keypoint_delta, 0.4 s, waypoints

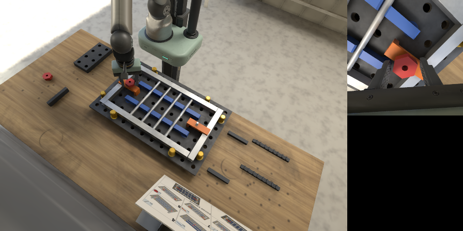R -147 707 558, 1 100 0, -98 0 -18, 52. Base. Camera 807, 6 87 49, 100 -7 0

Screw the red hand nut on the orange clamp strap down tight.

R499500500467500550536500452 B500500500
